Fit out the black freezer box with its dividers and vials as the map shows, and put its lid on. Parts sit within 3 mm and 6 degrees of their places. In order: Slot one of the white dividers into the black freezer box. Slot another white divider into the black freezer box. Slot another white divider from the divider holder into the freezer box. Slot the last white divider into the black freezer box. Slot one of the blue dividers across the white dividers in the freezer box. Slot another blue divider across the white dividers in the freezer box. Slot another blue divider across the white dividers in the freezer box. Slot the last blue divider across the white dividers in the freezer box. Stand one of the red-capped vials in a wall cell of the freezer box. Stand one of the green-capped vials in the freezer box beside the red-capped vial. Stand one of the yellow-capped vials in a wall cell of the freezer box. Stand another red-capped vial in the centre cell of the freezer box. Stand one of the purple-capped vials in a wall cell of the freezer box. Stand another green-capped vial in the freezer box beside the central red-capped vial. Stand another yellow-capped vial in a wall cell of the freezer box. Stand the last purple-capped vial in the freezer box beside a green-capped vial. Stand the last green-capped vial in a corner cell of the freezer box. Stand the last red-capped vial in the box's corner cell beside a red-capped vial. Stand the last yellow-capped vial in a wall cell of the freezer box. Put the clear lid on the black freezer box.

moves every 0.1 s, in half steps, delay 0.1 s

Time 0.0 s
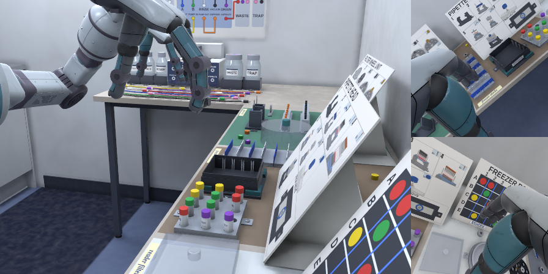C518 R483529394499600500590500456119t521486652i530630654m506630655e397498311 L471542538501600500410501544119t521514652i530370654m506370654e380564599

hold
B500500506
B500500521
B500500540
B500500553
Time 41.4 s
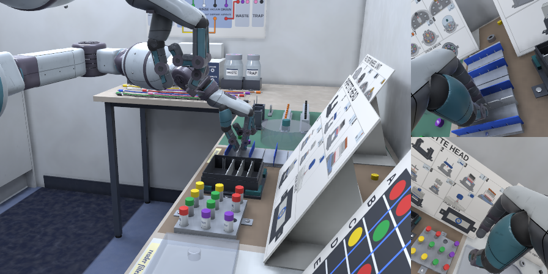C518 R490529426499600500597501474012t522535653i523581655m508554593e421498328 L528590526513599498401513502000t521452654i525434656m509446593e404539600

L497434490t501488496i501507497
L486434462503500500500m500500496
L473448431504500499500t502489497i502510497m500500496
L466470408507500499500m500500496e540484482
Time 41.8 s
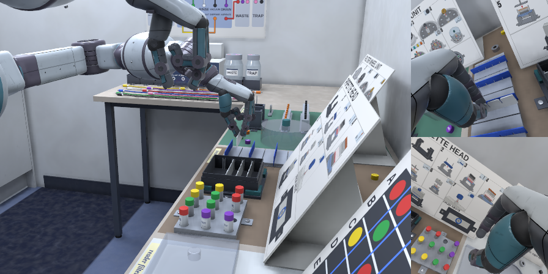C518 R490529426499600500597500474012t522535653i523581655m508554593e421498328 L527579523514599498401514502000t521450653i525434655m509446589e405537599

L461490399507500499500i502512496m500500496e549484474
L461500396e552484471
L461498396504500499500t501490497m500500496
L460502398504500499500
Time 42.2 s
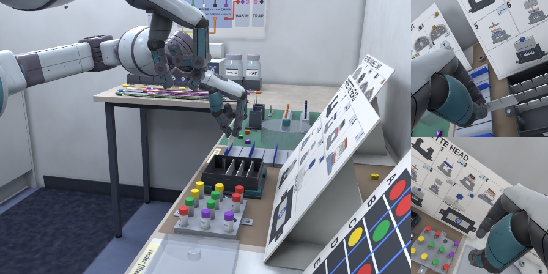C518 R490529426499600500597501474012t522535653i523581655m508554593e421498328 L519575501515599502401515502000t521450653i525434655m509446583e416533593

L461500402504500499500i502510496m500500497
L468506419504500502500m500499498
L478512443504500502500
L490516469503500500500e526500481
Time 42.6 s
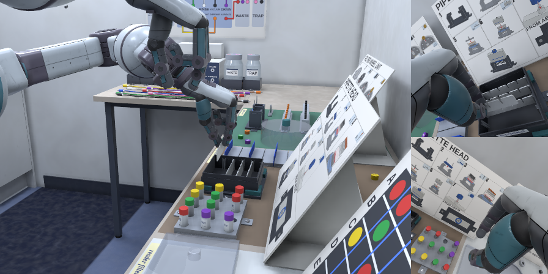C518 R490529426499600500597501474012t522535653i523581655m508554593e421498328 L511575483515599506401515502000t521450653i525434655m509445579e427527585

L495514488
L499510498
hold
hold
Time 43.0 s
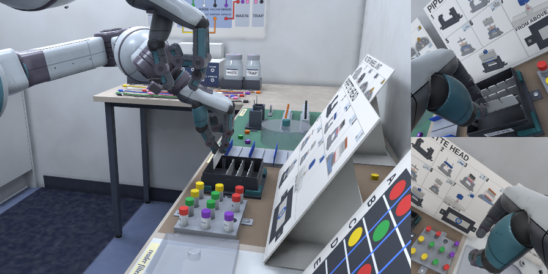C518 R490529426499600500597501474012t522535653i523581655m508554593e421498328 L510578481515599506401515502000t521450653i525434655m509445579e428528585

hold
L500504500503500500500
L502510499507498499500
L500514497
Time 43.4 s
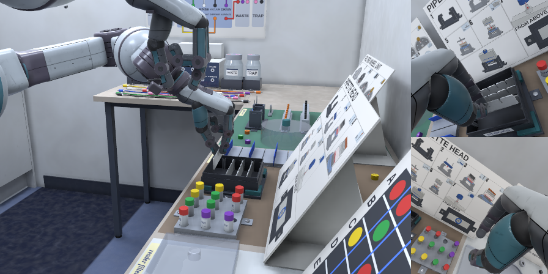C518 R490529426499600500597500474012t522535653i523581655m508554593e421498328 L510578481515599507401515503000t521450653i525434655m509445579e428528584

L500512497
L499510498498500501500
L500508500496500501500
L501508502493500501500
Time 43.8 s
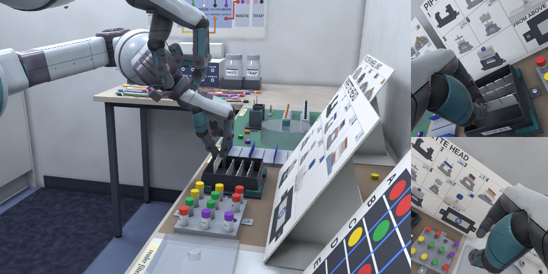C518 R490529426499600500597501474012t522535653i523581655m508554593e421498328 L510580480515598509401515502000t521450653i525434655m509445579e430528583

L503508503491500502500
L501512504491500502500
L500516503491500502500
L500518503t502490497
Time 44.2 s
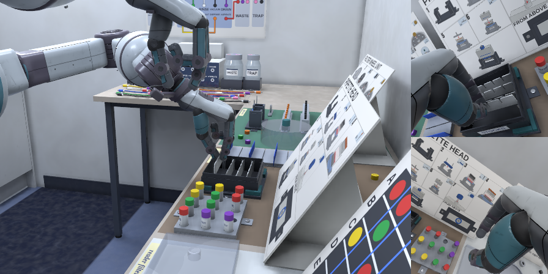C518 R490529426499600500597500474012t522535653i523581655m508554593e421498328 L511583481514599503401514501000t521450653i525434655m509445579e428530585

L500516503496500501500
L501516502
L500514500
L500510500
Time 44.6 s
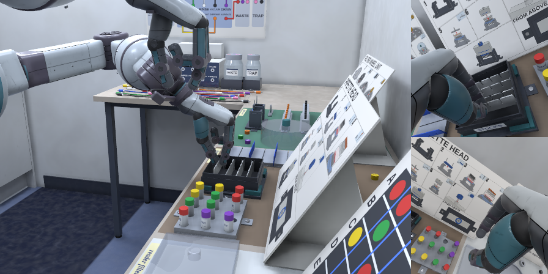C518 R490529426499600500597500474012t522535653i523581655m508554593e421498328 L511586481513599501401513501000t522450653i525434655m509445579e427531586

L500506500t502493498i501508498
Lt500498499i500503499
Lt500501500i500500499
Li500499500
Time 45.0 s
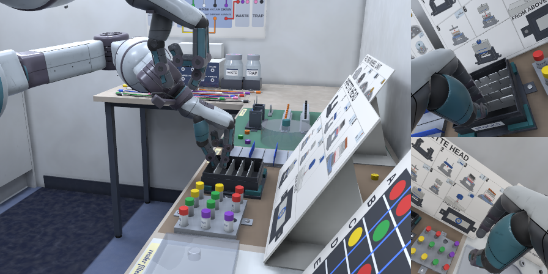C518 R490529426499600500597500474012t522535653i523581655m508554593e421498328 L511587481513599501401513501000t521451653i525433655m509445579e427531586

Li500499500
L500500500t500501500i500499500
Lt500503500i500498500
Li500497500
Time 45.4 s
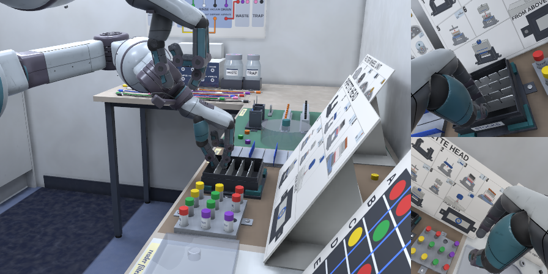C518 R490529426499600500597500474012t522535653i523581655m508554593e421498328 L511587481513599501401513501000t521452653i525431655m509445579e427531586

Li500498500m500500502
hold
Lt501502500
hold
hold
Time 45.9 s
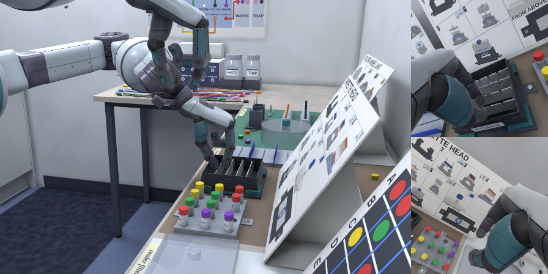C518 R490529426499600500597500474012t522535653i523581655m508554593e421498328 L511587481513599501401513501000t522454653i525429655m509445581e427531586

hold
L500482500
L500464506t500504501i500498500m500501501
L505452530500502500500i499498500m500501506
L511458562t499502500m500500507
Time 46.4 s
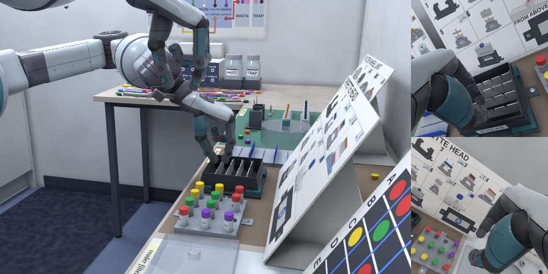C518 R490529426499600500597501474012t522535653i523581655m508554593e421498328 L511582483513599501401513501000t522457653i525427655m509446583e425530587

L518476592497500500500m500500507
L521496608497500500500m500500506
L523510617
L523510617497502500500
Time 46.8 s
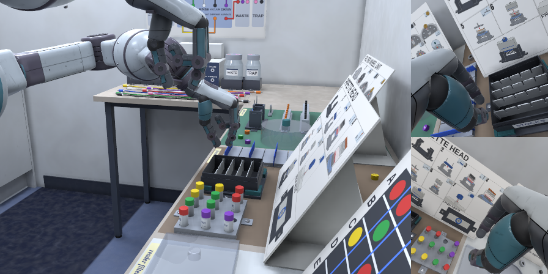C518 R490529426500600500597500474012t522535653i523581655m508554593e421498328 L514579500513599500401513502001t521457653i524427655m509446591e415533594

L522510615m500500501
L520512609
L517520585
L512532558500500500500
